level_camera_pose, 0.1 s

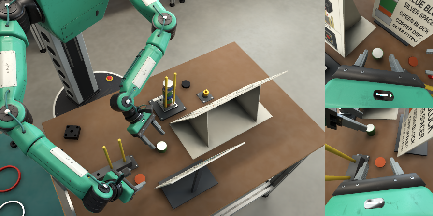R -98 1021 375, 46 71 54, 76 0 -65, 64. L -20 1013 533, 61 71 -36, -50 0 -86, 64. Camera 1080, 0 83 56, 100 0 0
R475755344546571554576500435064 L495753383561571464450500414064

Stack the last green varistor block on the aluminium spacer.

L496755383
